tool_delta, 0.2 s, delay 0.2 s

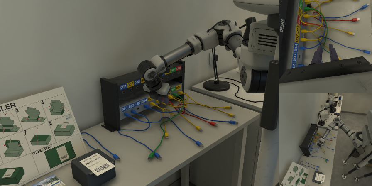R 91 553 1250, 32 82 47, 82 0 -57, 24. Camera 1457, -1 38 93, 100 3 0

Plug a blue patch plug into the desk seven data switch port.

R437489460468500547500
